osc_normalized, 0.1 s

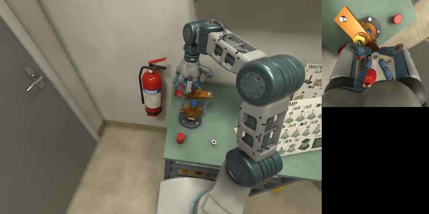R 541 121 1070, 0 0 -100, -10 99 0, 34, tips 0 -26 157, 26 0 157, 0 26 158, -26 0 157. Base. Camera 16 173 1558, 62 8 -78, 13 -99 0

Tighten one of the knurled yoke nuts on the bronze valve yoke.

[0.000, 0.000, 0.000, -0.002, -0.001, 0.357, 0.58, 0.000, 0.000, 0.000, 0.000, 0.000, 0.000, 0.000, 0.000, 0.000, 0.000, 0.000, 0.000, 0.000, 0.000, 0.000]
